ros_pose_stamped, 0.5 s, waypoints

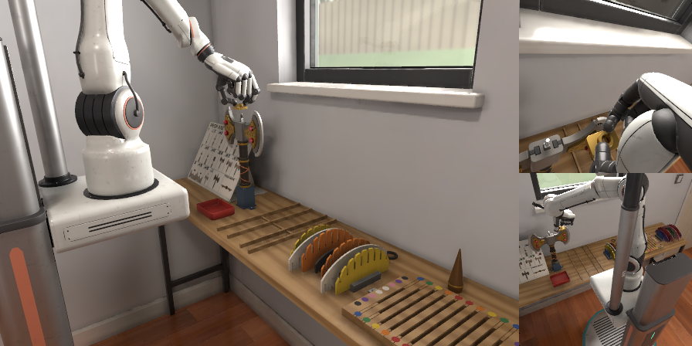R 535 228 400, 18 12 -98, 67 -74 3, 9, tips 24 44 155, 25 85 157, 9 64 89, -15 61 80, -31 59 72. Base. Camera -131 -900 555, 52 80 -29, 83 -55 -4
pose: {position: {x: 0.5351, y: 0.2285, z: 0.4005}, orientation: {x: -0.927, y: -0.358, z: -0.106, w: 0.026}}
gripper: {position: 0.0091}
thumb: {thumb_x: 0.0242, thumb_y: 0.0440, thumb_z: 0.1549}
index: {index_x: 0.0253, index_y: 0.0846, index_z: 0.1568}
middle: {middle_x: 0.0094, middle_y: 0.0641, middle_z: 0.0893}
ring: {ring_x: -0.0146, ring_y: 0.0609, ring_z: 0.0795}
little: {little_x: -0.0309, little_y: 0.0592, little_z: 0.0724}
base: {forward: 0.0000, left: 0.0000, turn_left: 0.000}

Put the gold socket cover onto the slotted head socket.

pose: {position: {x: 0.5661, y: 0.2861, z: 0.3909}, orientation: {x: -0.923, y: -0.367, z: -0.107, w: 0.043}}
gripper: {position: 0.0000}
thumb: {thumb_x: 0.0244, thumb_y: 0.0509, thumb_z: 0.1520}
index: {index_x: 0.0264, index_y: 0.0786, index_z: 0.1538}
middle: {middle_x: 0.0094, middle_y: 0.0641, middle_z: 0.0892}
ring: {ring_x: -0.0141, ring_y: 0.0607, ring_z: 0.0792}
little: {little_x: -0.0308, little_y: 0.0589, little_z: 0.0734}
base: {forward: 0.0000, left: 0.0001, turn_left: 0.000}
